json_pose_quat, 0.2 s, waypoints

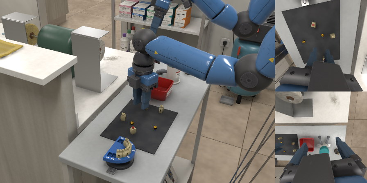R 558 -222 232, 25 0 -97, 0 -100 0, 94. L 536 78 70, 0 1 -100, 86 -50 0, 27. Base. Camera 364 870 632, 19 -82 -54, -97 -25 4
{"right": {"position": [0.558, -0.222, 0.232], "rotation": [0.002, 0.992, 0.001, 0.125], "gripper": 0.094}, "left": {"position": [0.536, 0.078, 0.070], "rotation": [0.003, -0.867, -0.499, -0.003], "gripper": 0.027}, "base": [0.000, 0.000, 0.000]}

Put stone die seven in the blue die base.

{"left": {"position": [0.534, 0.039, 0.061], "rotation": [-0.001, -0.835, -0.551, -0.002]}}
